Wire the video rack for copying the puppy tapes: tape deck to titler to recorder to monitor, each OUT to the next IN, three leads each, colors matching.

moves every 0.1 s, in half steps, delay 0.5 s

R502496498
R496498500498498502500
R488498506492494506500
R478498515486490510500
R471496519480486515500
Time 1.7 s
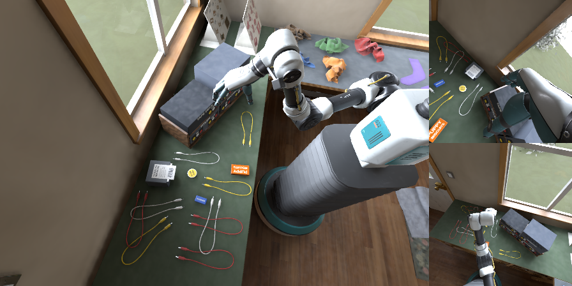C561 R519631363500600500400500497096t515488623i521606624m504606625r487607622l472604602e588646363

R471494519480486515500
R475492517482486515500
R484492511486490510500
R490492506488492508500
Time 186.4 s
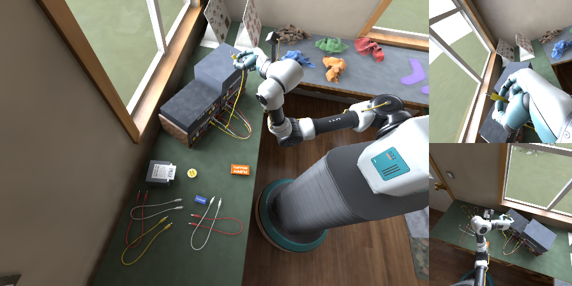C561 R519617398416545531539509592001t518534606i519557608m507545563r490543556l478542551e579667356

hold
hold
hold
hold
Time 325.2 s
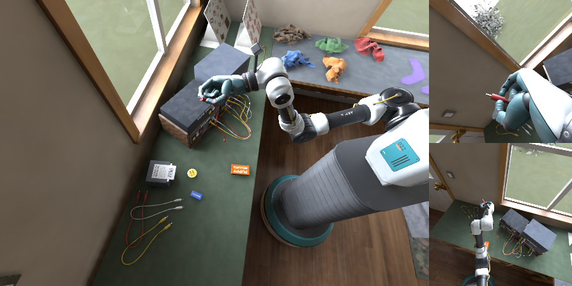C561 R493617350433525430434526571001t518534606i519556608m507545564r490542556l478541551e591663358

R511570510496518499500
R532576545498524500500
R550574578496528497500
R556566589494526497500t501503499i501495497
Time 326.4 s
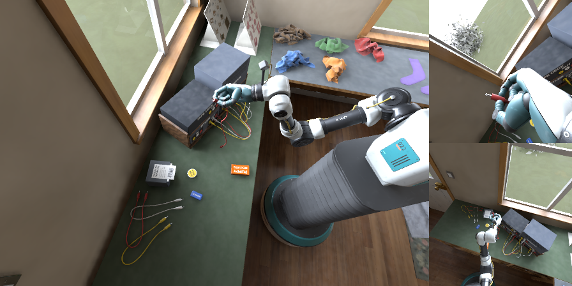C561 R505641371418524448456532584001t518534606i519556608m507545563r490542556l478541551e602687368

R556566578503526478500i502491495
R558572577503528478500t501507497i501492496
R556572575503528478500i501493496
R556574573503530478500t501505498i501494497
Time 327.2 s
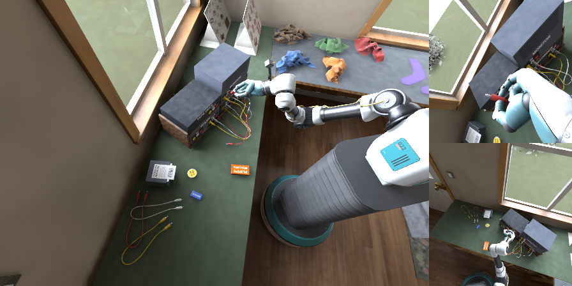C561 R526668405414544473492540591001t518534606i519556608m507545563r490542556l478541551e619699399

R557578569503528476500t501504498
R555580568504528474500
R547582567500526474500m500500501
R531586567495524475500
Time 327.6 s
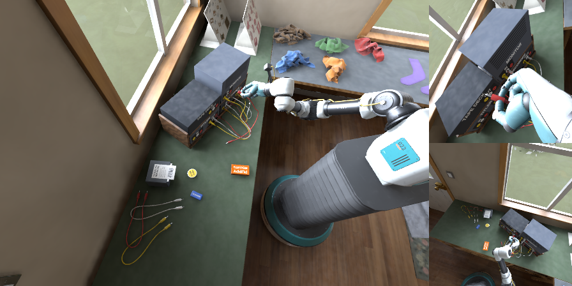C561 R537683420418556490515538591001t518534606i519556608m507545563r490542556l478541551e631700412

R500586569487520480500
R473586565480516485500
R454574556475512490500t501505498
R452560542475508492500t501506497i501493496m500500499
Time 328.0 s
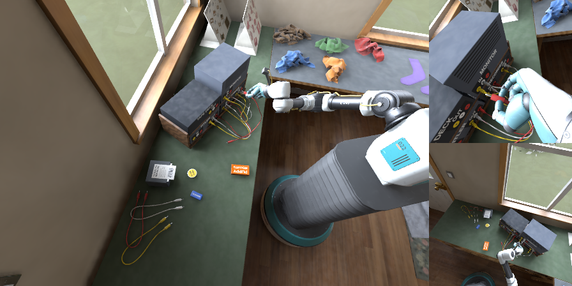C561 R548699434427569506537532587001t518534606i519556608m507545563r490542556l478541551e641697423

R460540529480504495500t501507497
R473524516486500498500t501508496i502492495
R487510508492500499500t501509496i502491495
Rt501506497i502494496
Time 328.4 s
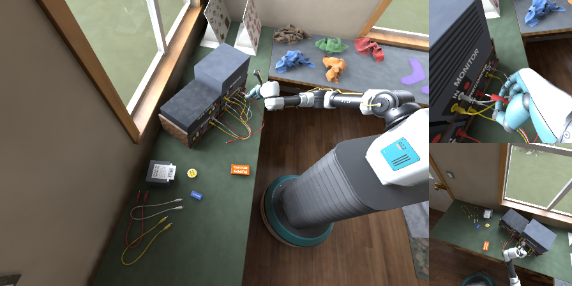C561 R550717447439578509552532579001t518534606i519556608m507545563r490542556l478541551e642695426

R500496498t500504498i500495497
hold
Rm500500501
hold
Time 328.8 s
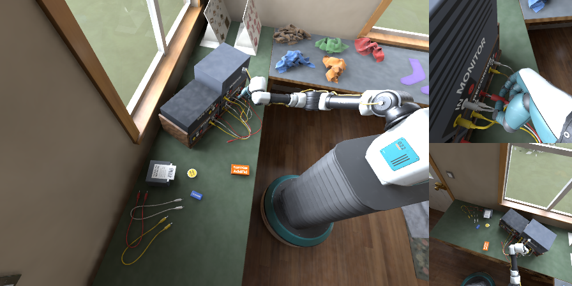C561 R542727454442582501557540572001t518534606i519556608m507545563r490542556l478541551e634695422

hold
R500496500
hold
hold
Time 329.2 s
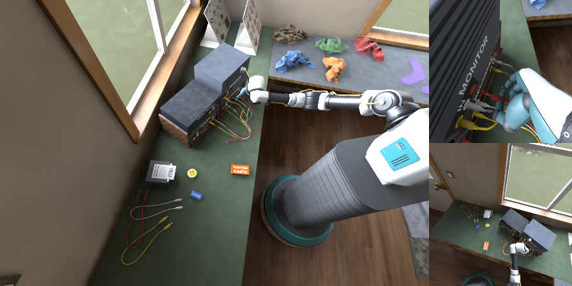C561 R541728454442582499557541571001t518534606i519556608m507545563r490542556l478541551e632694421

hold
R495496505
R488496510
R482498516502500500500
R482498514
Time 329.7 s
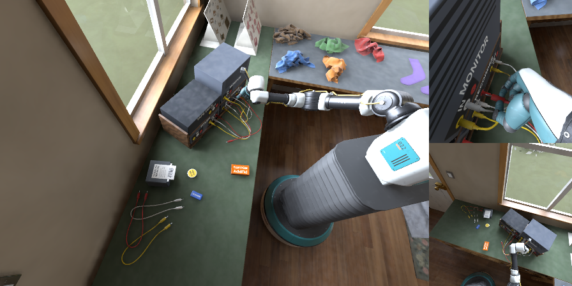C561 R541727455442582499557541571001t518534606i519556608m507545563r490542556l478541551e632694421

R486498512
R489496509
R491494507
R493494505
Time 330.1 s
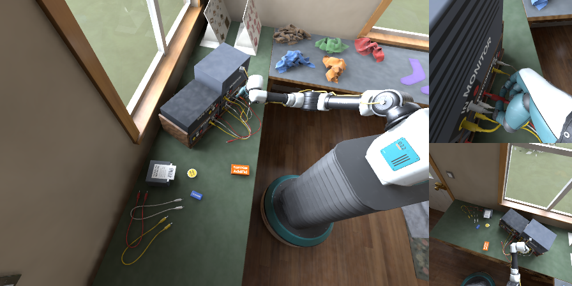C561 R539728456442582499557541571001t518534606i519556608m507545563r490542556l478541551e631694420

R497494504
hold
hold
R502496500t501505498i501494496r500500501l500500501
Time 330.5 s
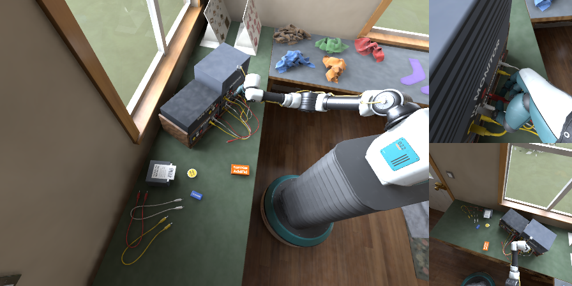C561 R536728459442582500557540572001t518534606i519556608m507545563r490542556l478541551e627693418

R498496502500502500500t502510496i502490494m500500501
R495494503t502514493i503487491
R492492503500502500500t502515492i503486491m500501500
R491490505500502500500t503518490i504483488m500500499r500501499l500500499
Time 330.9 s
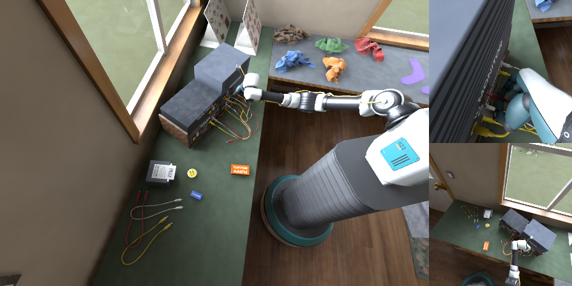C561 R535728459442582500557540572001t518534606i519556608m507545563r490542556l478541551e625692417

R489492507t504520488i505481486
R487492508500502500500t505522486i505478483m500500499
R487492506500504500500t505525484i506476481
R485490506t506527481i507475478
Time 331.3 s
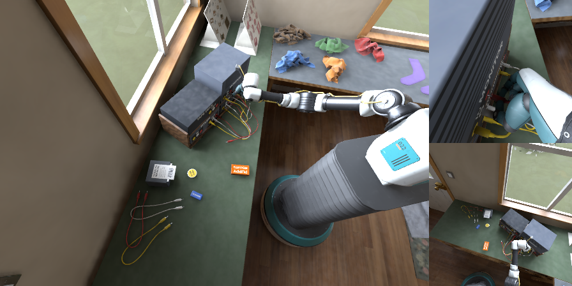C561 R535728460443582500558540571000t517535606i519556608m507545564r490542557l478541552e624692417

R485492508500502500500
R483492508t506526481i506474479
hold
R487492506
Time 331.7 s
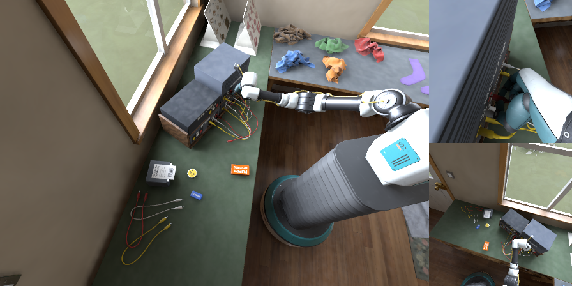C561 R533727461443582501559540570000t516535606i519556608m507545563r490543556l478541551e621691415

hold
hold
R495492503502498502500
R500494502501494504500
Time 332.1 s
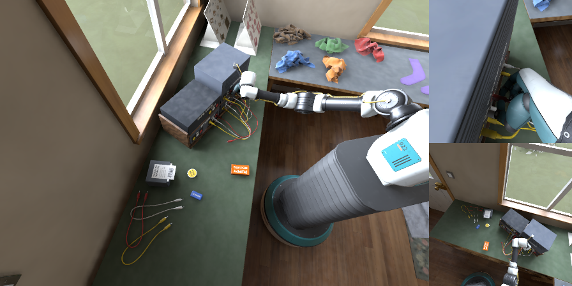C561 R532727461444583501560540569000t515536606i518557608m507545563r490543556l478541551e619689413

R506496501
R508496497502494502500
R508496497
hold
Rt505524483i506476481
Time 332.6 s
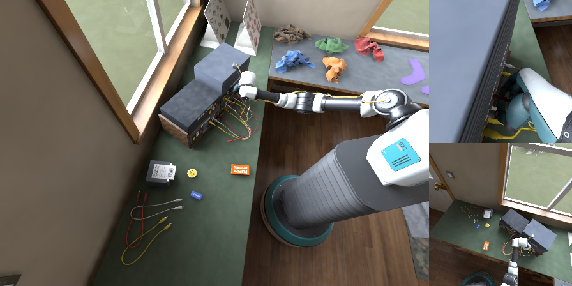C561 R532727461443582501560540569000t515537606i518557608m507545563r490543556l478541551e618689413

Rt505526480i506474478
hold
Rt502515491i503485491
Rt499500500i500499500
